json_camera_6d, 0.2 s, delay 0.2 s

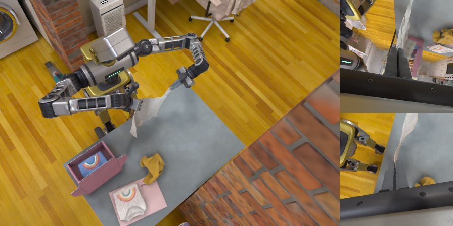R -163 -50 1289, 23 -1 97, 92 34 -21, 2. L 14 -144 1471, -74 52 42, 46 85 -24, 2. Base. Camera 1546, 8 -42 -90
{"right": {"position": [-0.163, -0.050, 1.289], "rotation": [0.326, -0.942, -0.081, 0.918, 0.335, -0.210], "gripper": 0.002}, "left": {"position": [0.014, -0.144, 1.471], "rotation": [0.488, -0.015, 0.873, 0.464, 0.851, -0.245], "gripper": 0.002}, "base": [0.000, 0.000, 0.000]}

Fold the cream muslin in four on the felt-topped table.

{"right": {"position": [-0.160, -0.054, 1.312], "rotation": [0.429, -0.880, -0.205, 0.845, 0.471, -0.255], "gripper": 0.000}, "left": {"position": [0.032, -0.169, 1.463], "rotation": [0.570, -0.125, 0.812, 0.526, 0.815, -0.244], "gripper": 0.001}, "base": [0.000, 0.000, 0.000]}
